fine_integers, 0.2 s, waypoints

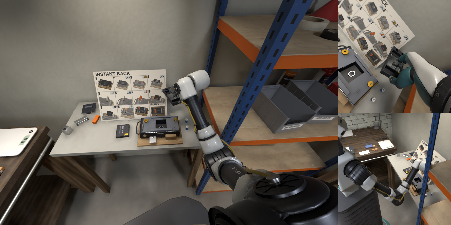R 560 -331 1044, 9 -1 -100, 100 0 9, 21, tips 15 28 124, 24 64 125, 6 64 125, -10 43 56, -22 42 51. Base. Head -26 46. Camera 66 -39 1537, 63 -30 -72, -44 -90 0
56002,-33103,104385,21732,21710,915,2093,1494,2789,12394,2376,6375,12520,577,6390,12503,-999,4264,5592,-2191,4186,5079,0,0,0,-4504,7980

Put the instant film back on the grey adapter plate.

55257,-31967,104266,19947,23529,1030,602,1785,5467,11411,2171,4986,12031,558,5063,11929,-1049,4216,5648,-2153,4187,5068,1,8,3,-4501,7980
